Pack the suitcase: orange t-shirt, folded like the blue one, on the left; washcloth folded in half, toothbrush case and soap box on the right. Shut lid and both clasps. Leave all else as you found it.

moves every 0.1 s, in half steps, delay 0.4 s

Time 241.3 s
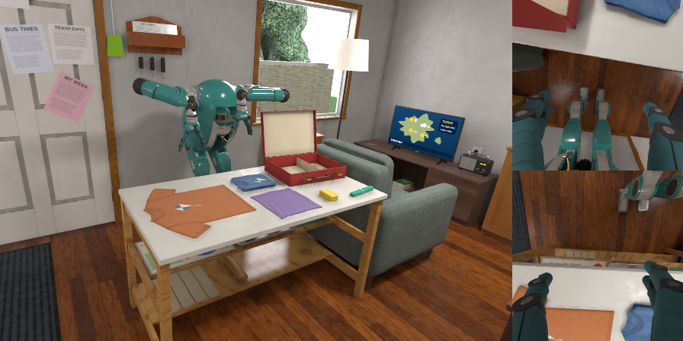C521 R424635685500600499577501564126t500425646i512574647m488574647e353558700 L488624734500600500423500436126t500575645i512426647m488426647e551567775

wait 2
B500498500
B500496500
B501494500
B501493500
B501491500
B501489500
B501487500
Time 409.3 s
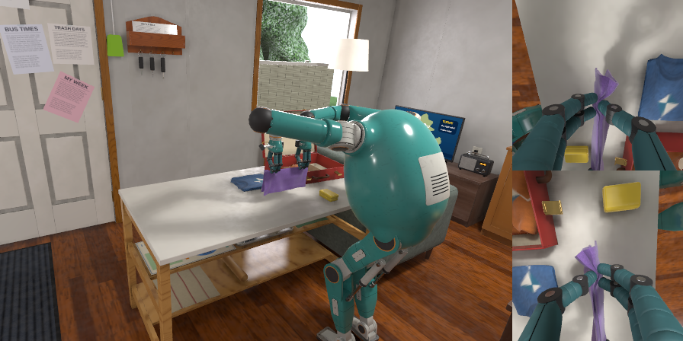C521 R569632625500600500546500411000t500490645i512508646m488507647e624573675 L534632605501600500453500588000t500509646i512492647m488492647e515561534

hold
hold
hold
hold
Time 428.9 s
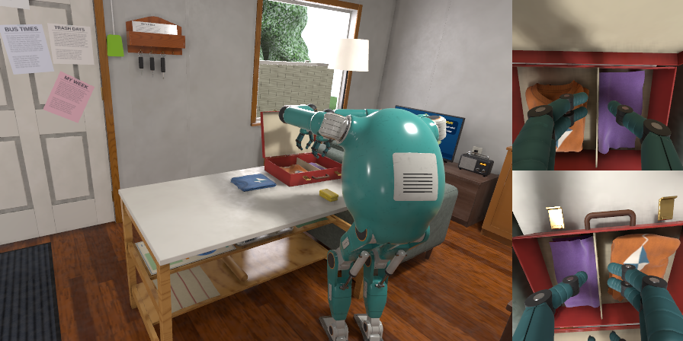C521 R605636696496599509411500455028t500477645i512523647m488522646e683577686 L587637730496599509590500544028t500523645i512478646m488478646e550577662

hold
B500500501
B497498509
B491495522
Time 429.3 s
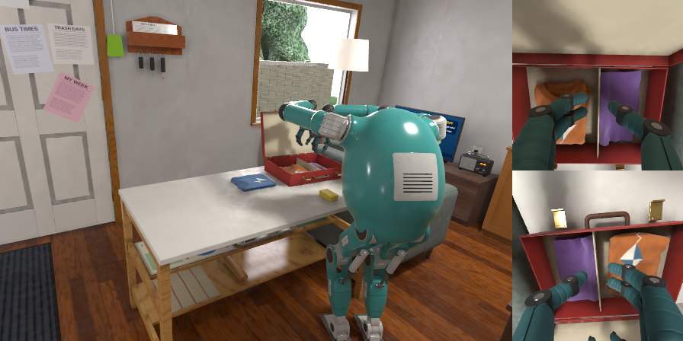C521 R605631696496599509411500455028t500477645i512523647m488522646e682573686 L587631730496599509590500544028t500523645i512478646m488478646e549574661

B485492538
B479488551
B476486561
B474484567
B473484569
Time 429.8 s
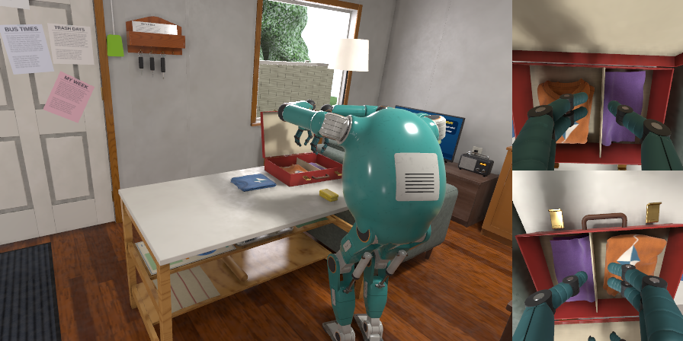C521 R602632693495600509412500453028t500477645i512523647m488522646e680573685 L583632727495599509588500547028t500523645i512478646m488478646e548574656

B474484566
B477486560
B481488551
B486492538
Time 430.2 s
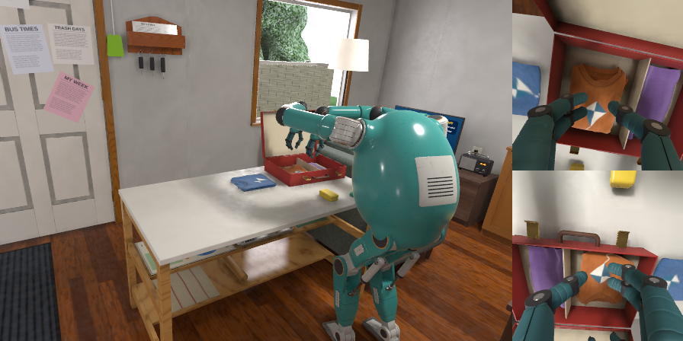C521 R591631673494600508422500438028t500477645i512523647m488522646e668573679 L566631703494599508579500562028t500523645i512478646m488478646e544574627

B491495523
hold
hold
hold
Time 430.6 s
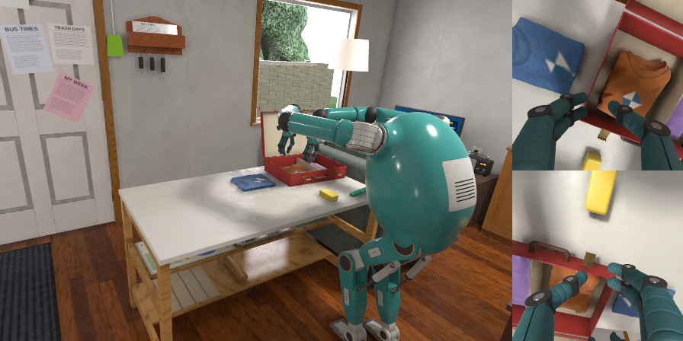C521 R584631650493599507435500424028t500477645i512523647m488522646e658573671 L553631675492599507566500575028t500523645i512478646m488478646e546574597

hold
hold
hold
hold
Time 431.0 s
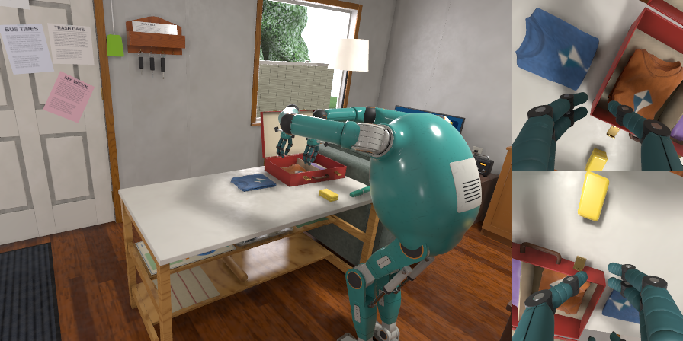C521 R582631645492599507438500422028t500477645i512523647m488522646e656573669 L551631669492599507563500578028t500523645i512478646m488478646e547574590

R510500501500496500500t500498500i500501499m500502500 L506500494500496500500t500502500i500498500m500498500
R521500501501490498500t500490500i500510499m500511500 L515500488501490498500t500510500i500489500m500489500
R528502499501486498500t500487500i500512500m500513500 L520500484501488498500t500519500i500481500m500481500
R532502500501486498500 L521502482501486498500t500525500i500475500m500475500
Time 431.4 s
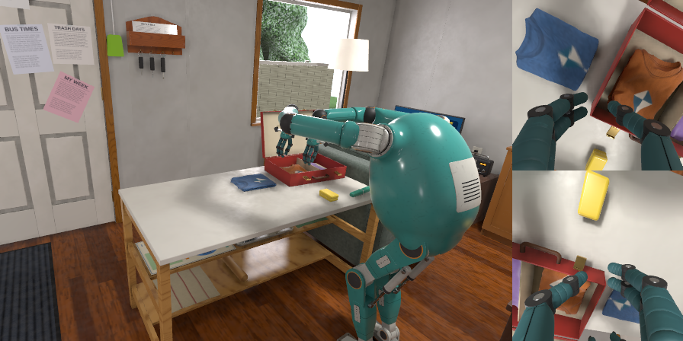C521 R582631646492599506438500422028t500477645i512523647m488522646e656573669 L551631669492599507563500578028t500523645i512478646m488478646e547574591

R535502502501484498500i500506500 L524504481501484498500t500527500i500473500m500473500
R539504503499482497500 L527504477499484497500t500525500i500476500m500476500
R542506502499480497500 L529502476499482497500t500516500i500481500m500481500
R544506500501478496500 L532504475501480496500t500511499
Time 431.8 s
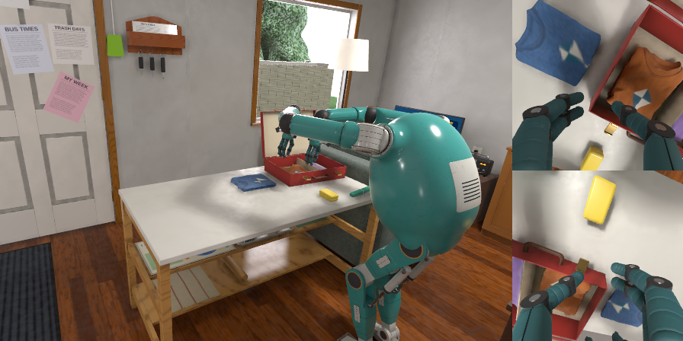C521 R586631646492600506443501418043t500469646i512529646m488529646e659573671 L554631667492599507558499581046t500532646i512469647m488469647e546574589

R547506499501476496500 L534506474501478496500t500506499
R551508500499476496500 L535506472499478496500
R552510503499476497500 L537506472499476497500t500501500
R552512503501474498500 L538508471499476497500
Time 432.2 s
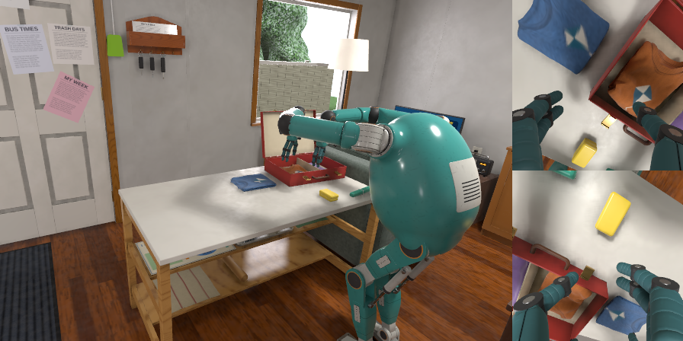C521 R595632646493600505455502411054t500464645i512535646m488535646e665574677 L560632662493600506547498588106t500562646i512440647m488439647e544574586

R554512502501472496500e536498519 L540508469501476496500
R554512502499472496500e538496519 L540508469501476496500
R554514502499472496500 L540510469499474496500
R556516502501472496500 L541514467499474496500
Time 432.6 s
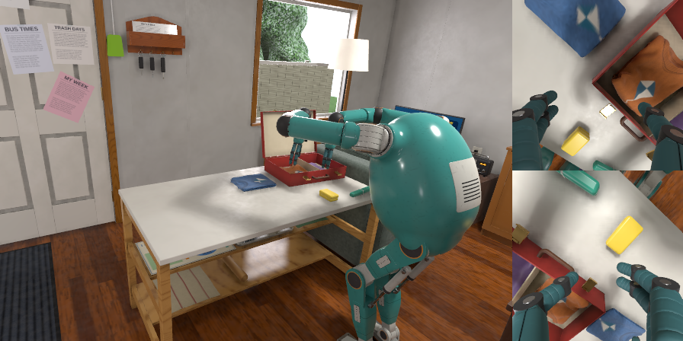C521 R606634646494600505472503404054t500464645i512535646m488535646e673575682 L568633656494600505531497595116t500568645i512435647m488434647e543575583

R556514504501472496500 L540510469499474496500
R554516504499472496500 L540512469499474497500
R554518504499472497500 L542516470499476497500
R554520504499474497500 L540518469499476497500
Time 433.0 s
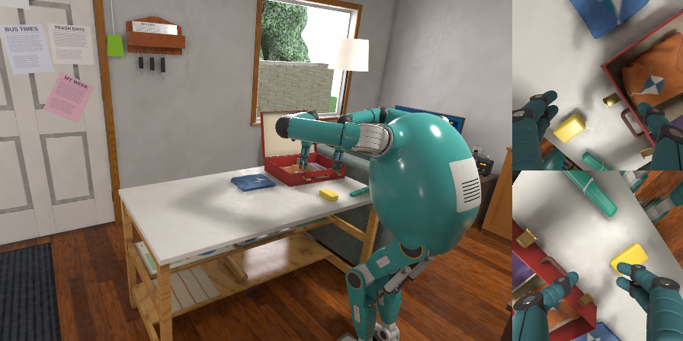C521 R618637646496600504493504400054t500464645i512535646m488535646e681575686 L577635649496600504512496599116t500567645i512434647m488434647e542576581

R552522503499474497500 L539520471499476497500e504506506
R550522502497474497500 L537522472499476497500
R547522504497474497500 L536522474499478497500
R547524504499476497500 L534524474496478499500
